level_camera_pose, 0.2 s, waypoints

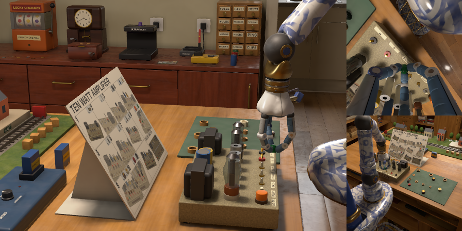R 253 480 1290, -1 100 1, 17 1 -98, 11, tips 0 -14 146, 12 8 146, -10 6 145. Base. Camera 594, 0 30 96, 100 0 0
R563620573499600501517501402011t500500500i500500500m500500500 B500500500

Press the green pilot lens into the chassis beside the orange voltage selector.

R559620559500600500518500402000t500519489i477484484m521487485
